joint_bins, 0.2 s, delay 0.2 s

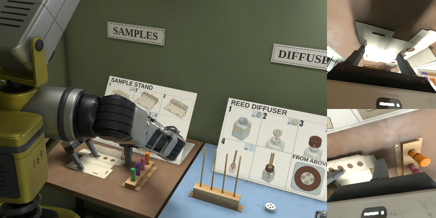R joints 47 26 -58 78 51 -91 57, 486 -165 31, 0 0 -100, -29 -96 0, 0. L joints 82 10 -130 62 -31 40 -90, 466 -6 17, -15 -52 -84, 96 -28 0, 90. Torso joints 474. Base. Camera -652 -402 782, 91 8 -41, 11 -99 5

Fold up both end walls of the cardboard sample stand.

128 124 127 122 126 130 127 0 128 128 128 127 128 128 128 209 128 128 128 128
